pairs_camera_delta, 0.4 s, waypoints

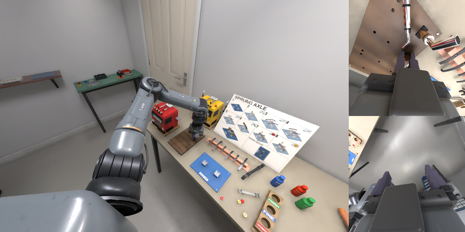R 291 315 -307, 0 77 63, 9 63 -77, 94. L 145 163 825, 0 77 64, 94 21 -25, 15. Base. Head 85 39. Camera 678, 0 -77 -63

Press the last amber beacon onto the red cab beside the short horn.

L: position x=+0 y=-6 z=-5 grip=-15 | base forward=+0 left=+0 turn_left=+0.0
